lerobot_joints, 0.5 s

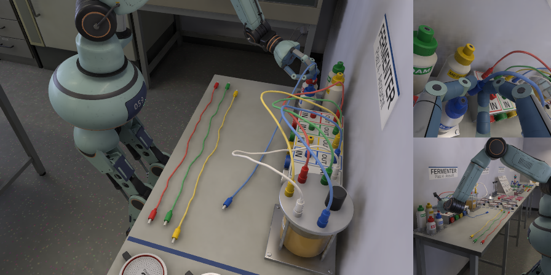R joints -31 51 95 69 -68 56, 640 160 160, 85 -48 -23, -47 -88 11, 6, tips 0 -16 146, 5 6 142, -7 6 143. Torso joints 289. Base. Camera 602 -827 756, -23 69 -69, 95 31 -1
{"j1.pos": -31.5, "j2.pos": 51.2, "j3.pos": 95.2, "j4.pos": 68.6, "j5.pos": -68.0, "j6.pos": 55.9, "grip.pos": 5, "thumb_x.pos": 0.0, "thumb_y.pos": -16.4, "thumb_z.pos": 145.9, "index_x.pos": 5.3, "index_y.pos": 6.2, "index_z.pos": 142.1, "middle_x.pos": -6.6, "middle_y.pos": 6.4, "middle_z.pos": 142.9, "t1.pos": 288.7, "forward.pos": 0.0, "left.pos": 0.0, "turn_left.pos": 0.0}

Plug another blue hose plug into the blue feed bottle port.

{"j1.pos": -31.5, "j2.pos": 51.1, "j3.pos": 94.7, "j4.pos": 70.4, "j5.pos": -65.3, "j6.pos": 50.7, "grip.pos": 4, "thumb_x.pos": 0.0, "thumb_y.pos": 5.6, "thumb_z.pos": 133.8, "index_x.pos": -11.7, "index_y.pos": -6.9, "index_z.pos": 128.9, "middle_x.pos": 11.5, "middle_y.pos": -6.6, "middle_z.pos": 128.8, "t1.pos": 288.7, "forward.pos": 0.0, "left.pos": 0.0, "turn_left.pos": 0.0}
